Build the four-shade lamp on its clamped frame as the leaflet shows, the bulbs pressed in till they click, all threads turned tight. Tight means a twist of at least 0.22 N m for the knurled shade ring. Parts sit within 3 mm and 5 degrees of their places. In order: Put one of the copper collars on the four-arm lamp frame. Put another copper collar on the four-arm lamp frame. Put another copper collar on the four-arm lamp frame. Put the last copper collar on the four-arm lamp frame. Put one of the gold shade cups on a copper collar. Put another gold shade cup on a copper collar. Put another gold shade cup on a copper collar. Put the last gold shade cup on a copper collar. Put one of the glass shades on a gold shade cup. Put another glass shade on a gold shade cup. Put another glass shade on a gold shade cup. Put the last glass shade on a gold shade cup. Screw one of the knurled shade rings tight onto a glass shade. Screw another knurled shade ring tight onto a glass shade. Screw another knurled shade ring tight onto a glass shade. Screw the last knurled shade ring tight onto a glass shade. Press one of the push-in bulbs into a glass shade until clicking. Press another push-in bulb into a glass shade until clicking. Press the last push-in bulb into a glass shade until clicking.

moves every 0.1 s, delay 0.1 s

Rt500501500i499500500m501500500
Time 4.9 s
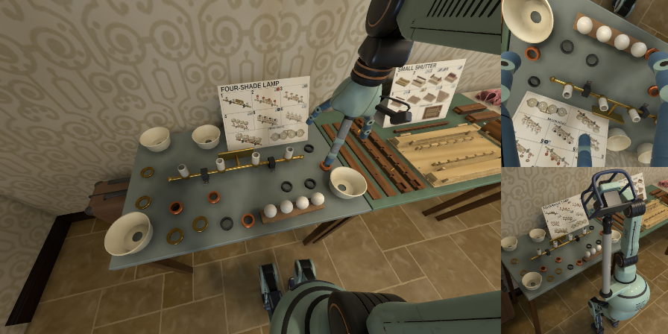C554 R556574329501600501400501490142t500418647i571541647m429541647e550503243 E494554

R503505503t500512500i490494500m510494500
R508512509500501500500
R513523515500502500500t500510499i491495499m509495499
R518533519500503500500t500507499i491495499m509495499
R520540521500503500500t500506500i490495500m510495500
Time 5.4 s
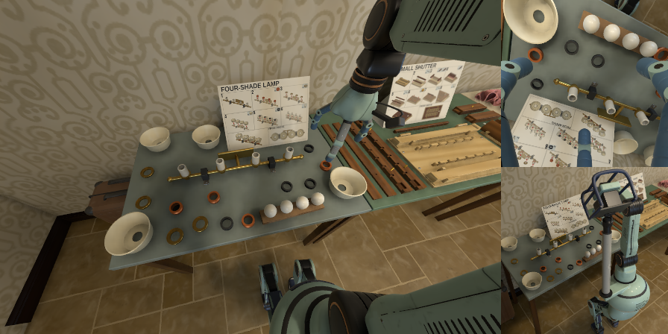C554 R561581334500600500400500492121t500431647i559534647m441534647e551504248 E494554

R521543523500503500500t500505500i490494500m510494500
R521543523500503500500t500506500i489494500m511494500
R521543522t500507500i490494500m510494500
R521543522501503499500t500508500i496497500m504497500
R521542523501503499500t500509500i497498500m503498500
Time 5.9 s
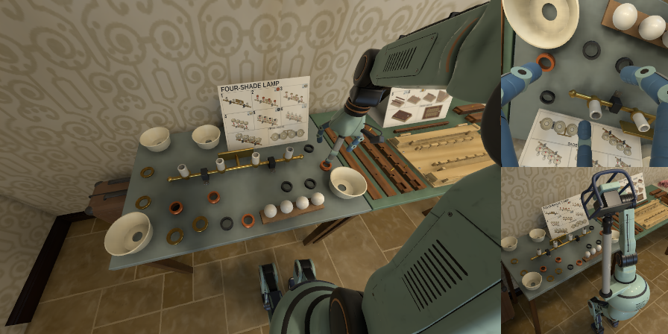C554 R572605346500600499400500497090t500441646i544526647m456526647e554509267 E494554

R521544523501503500500t500509500i498499500m502499500
R521544524501503500500t500501500i493496499m507496499
R521543523501503499500t500512499i480488496m520488496
R521542523501503499500t500507499i493496499m507496499
R518536519500502500500t500501500i506504501m494504501
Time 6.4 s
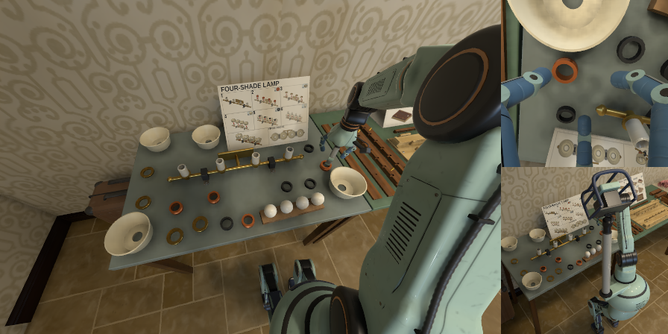C554 R584629359500600499400500503062t500454646i531518645m469518645e561520287 E494554

R514529515500502500500
R508517509m492505501
R503507504
hold
hold
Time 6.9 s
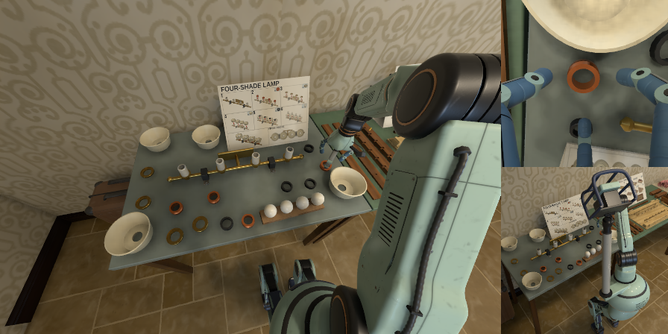C554 R590639364500600499400500505079t500452646i541524646m459524646e566529297 E494554

R500502500t500501500i499499500m501499500
R500512500501500500500t500505500i496497500m504497500
R500522500
R500525500t500505500i496497500m504498500
R499522500t500505500i496498500m504498500
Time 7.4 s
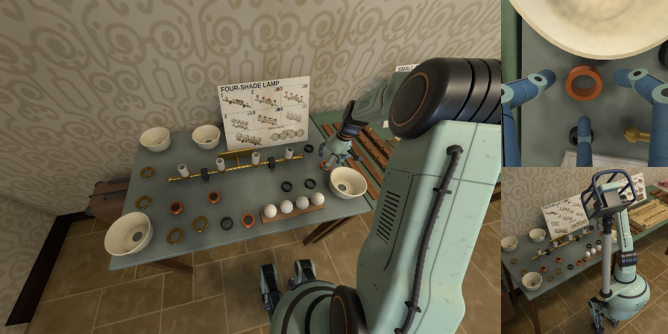C554 R590646365500600500400500505071t500456646i538522647m462522646e566530299 E494554

R499515500t500505500i496498500m504498500
R500509500t500505500i496498500m504498500
Rt500505500i496498500m504498500
R500501500t500505500i496498500m504498500
Rt500505500i496498500m504497500
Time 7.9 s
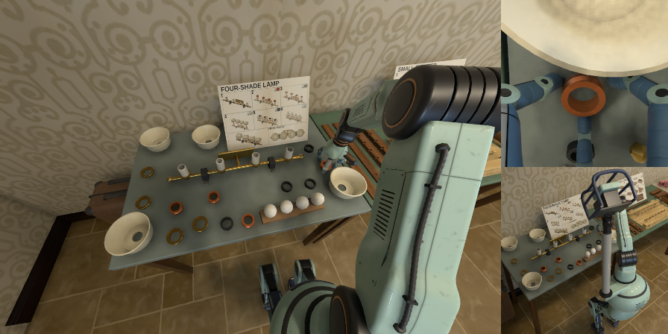C554 R590652365500600500400500505058t500464647i533519647m467519647e567534302 E494554

Rt500505500i496497500m504497500
Rt500505500i496497500m504498500
Rt500505500i496498500m504498500
Rt500505500i496498500m504498500
Rt500499500i495498500m500499500
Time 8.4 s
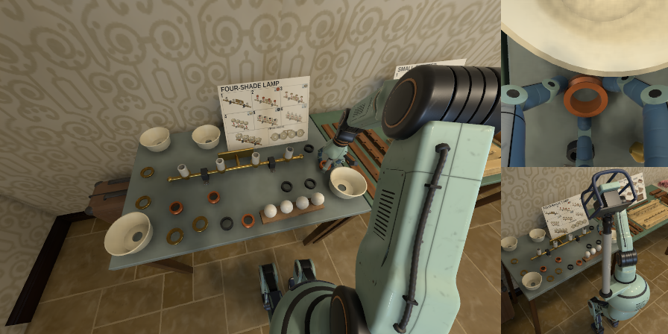C554 R590652365500600500400500505045t500471647i527516647m472516647e567534302 E494554

Rt500505498i493496497m507496497
Rt500512496i485491494m515491494
R500499500t500518493i480488490m522488490
R499493500m521489491
R495485501
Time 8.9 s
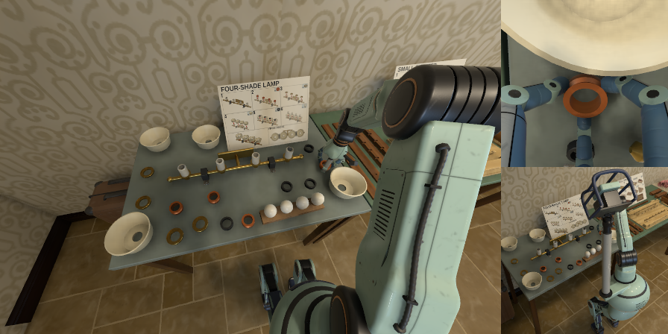C554 R589651365500600500400500505042t500473646i525515646m474515646e567534302 E494554

R486477502
R476472503
R469469504
R465470505
R464470505
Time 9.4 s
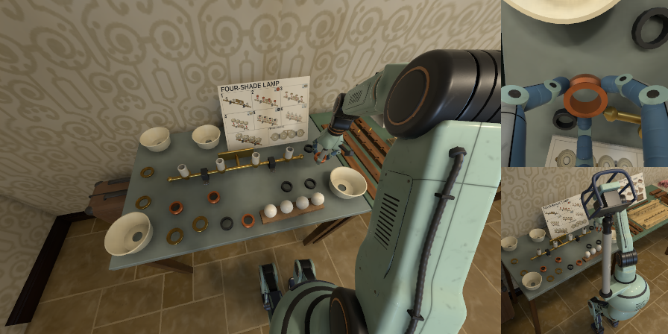C554 R578637366500600501400500505041t500473646i525515646m474515646e562527296 E494554

R464471505
R462471505
R462474505500500500500
R461484505
R460495505
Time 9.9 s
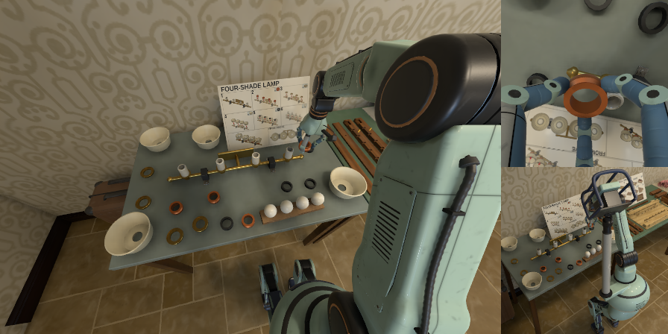C554 R557622370501600501400501505041t500473646i525515646m474515646e553522291 E494554

R469507504
R482512503
R492509501
hold
hold
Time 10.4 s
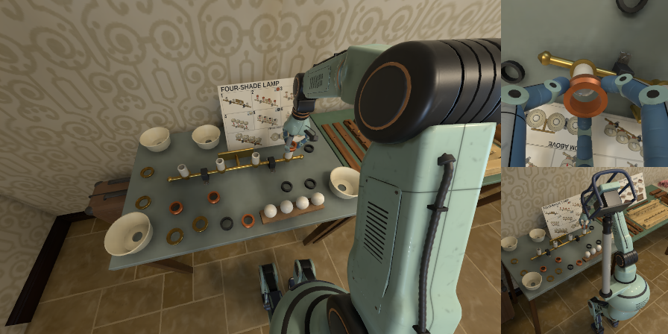C554 R545625371500600501400500505041t500473646i525515646m474515646e548524293 E494554

hold
R501501502
R502503504
R502504503
R501505500
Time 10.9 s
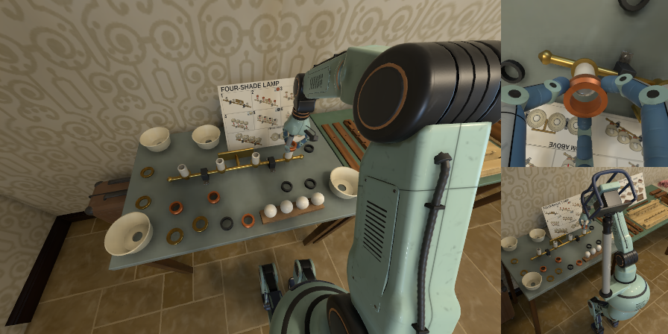C554 R546626372500600501400500505041t500473646i525515646m474515646e548525294 E494554

R500508499
R500512500
R500520500
R500525500
R500522500
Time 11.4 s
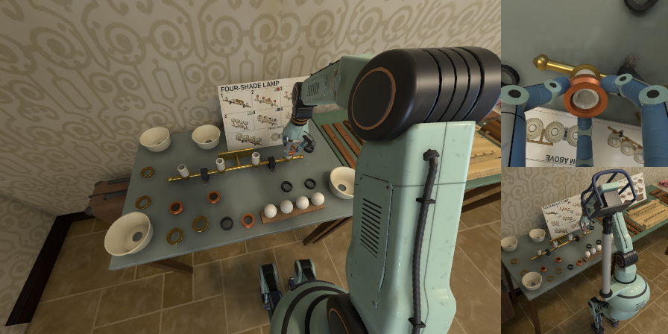C554 R546633372500600501400500505041t500473646i525515646m474515646e548527296 E494554

R500517500
R500508500
hold
hold
Rt500512496i486491494m515491494
R500497500t500504499i495497499m505497499
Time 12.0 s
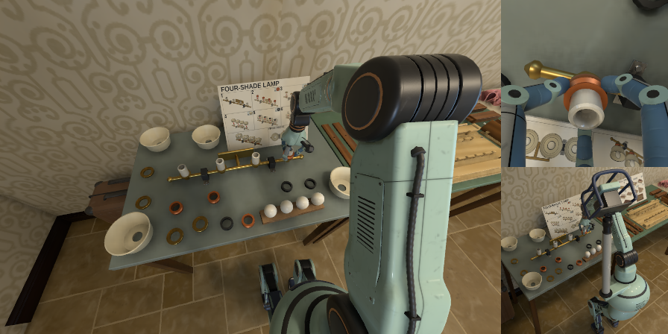C554 R546639372500600501400500505041t500473646i525515646m474515646e548530299 E494554

R499487497500501500500t500499500i501500500m499501500
R496477493500502500500t500497500i503502500m497502500
R489472484500503500500t500495500i504502500m496502500
R482472473499505500500t500485499i511507500m489507499
R477482464499508500500t500486499i510506500
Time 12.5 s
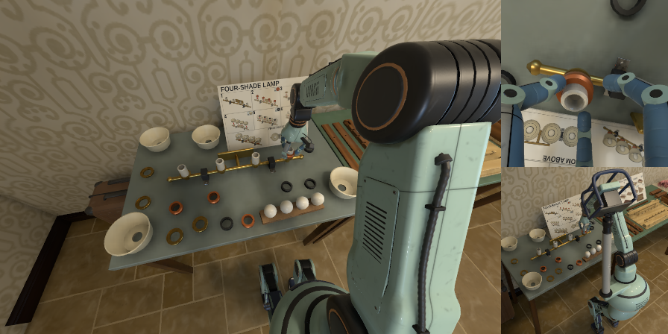C554 R542629367500600501400500509052t500467647i529516646m469518647e548524293 E494554

R474494460500509500500t500491500m494504500
R473500459500509500500t500498500
R473500458499509500500
R473500458499509500500m501499500
R473500457499509500500
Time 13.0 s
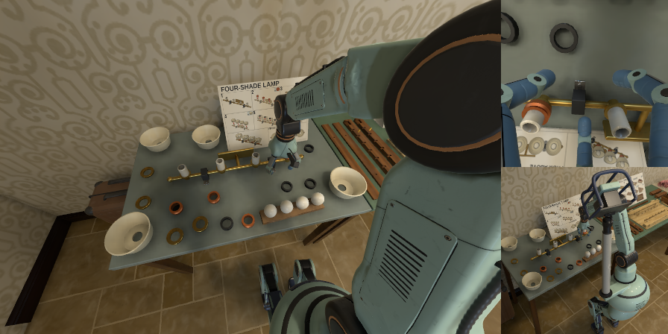C554 R528627345501600501403500526072t500455646i538522646m461523646e545514277 E494554

R473500458499509501500
R474500459499509501500
R474500459499509500500
R473500458499509500500
R472502458499509501500
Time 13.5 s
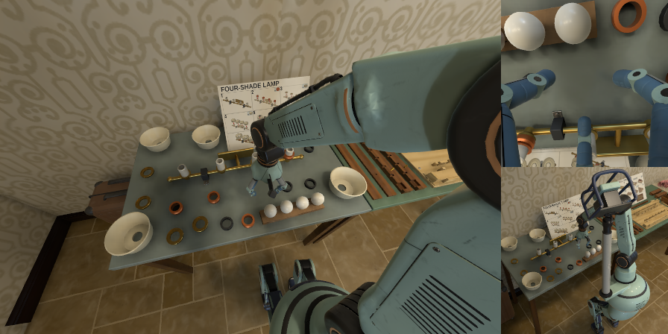C554 R512627322501600501409500542072t500456646i538522646m462522646e544508264 E494554

R473507459499508501500
R478519466499507500500
R483530475499506500500
R489531484499504501500
R494525491
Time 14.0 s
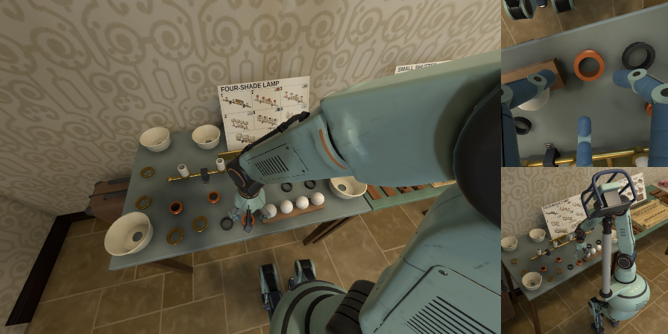C554 R500636304501600500416500554072t500456646i538522646m462522646e541508262 E494554

R498513496
hold
R500500500
hold
R500502500t500505500i496498500m504498500
R499511500
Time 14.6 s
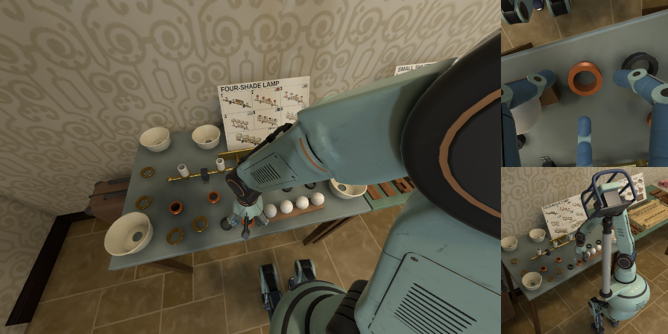C554 R499641302500600500416500555072t500456646i538522646m462522646e537510266 E494554

R499519500500501500500i496497500m504498500
R499521500t500504500i496497500m504498500
R500518500t500504500i496497500m504498500
R500513500t500504500i496498500m504498500
R500508500t500504500i496498500m504497500
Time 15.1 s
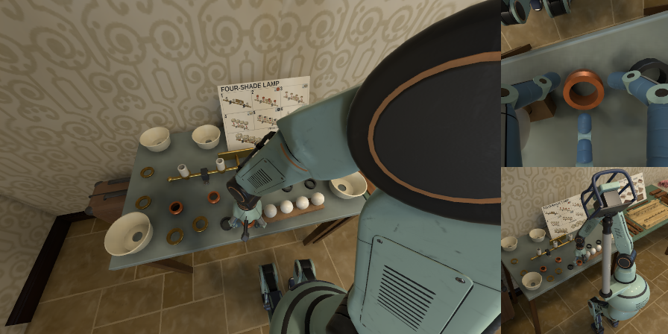C554 R499650302500600500417500556059t500462646i532518646m467519646e532513272 E494554

Rt500504500i496498500m504497500
Rt500504500i496498500m504498500
Rt500504500i496498500m504498500
Rt500504500i496498500m504498500
Rt500504500i496498500m500500501
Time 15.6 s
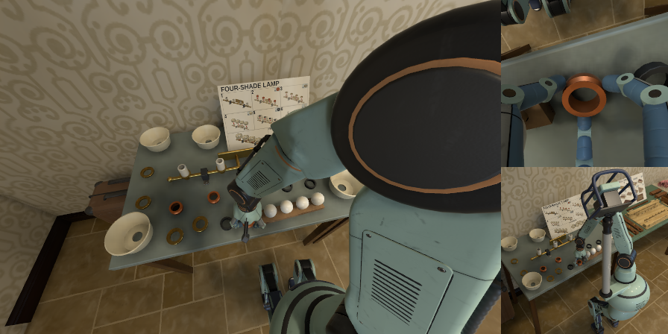C554 R499652302500600500417500556046t500469646i526515647m473516647e531514273 E494554

Rt500503499i495497498m505497498
Rt500509497i488493495m513492495
Rt500515494i481489490m521488490
R500499501t500516494i480489491
R500492503
R500483506
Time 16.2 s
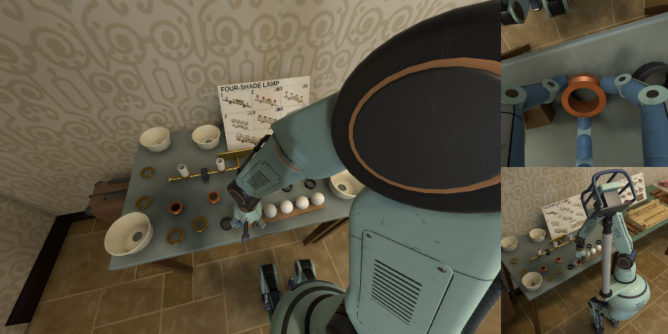C554 R499652302500600500417500556042t500471646i524514646m475514646e531514273 E494554

R502473512
R503467520
R504469531
R505475540
R505482545
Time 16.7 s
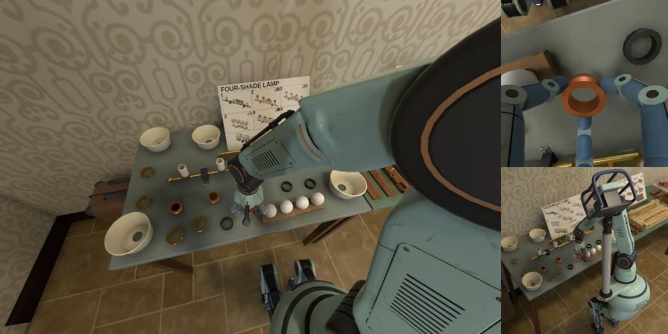C554 R500638312500600500417500556041t500471646i524514646m475514646e538511268 E494554

R505486546
R506487548
R506488548
R505489547
R505489547
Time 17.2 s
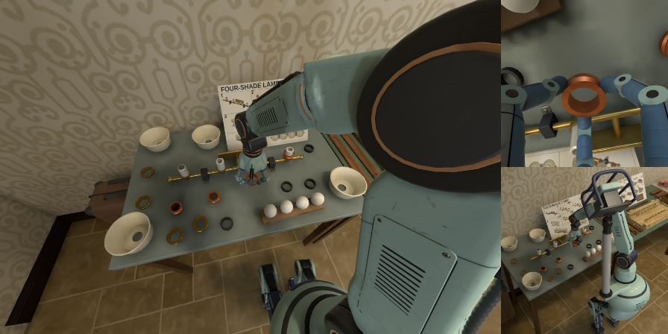C554 R504629337500600499417500556041t500471646i524514646m475514646e537515277 E494554

R506491547
R506494544
R504498536
R503501526
R502502513
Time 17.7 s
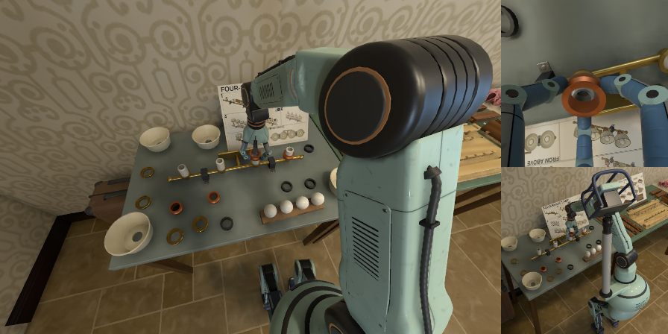C554 R507625361500600499417500556041t500471646i524514646m475514646e535523289 E494554

hold
R500500500
hold
hold
R500503501
R500506501
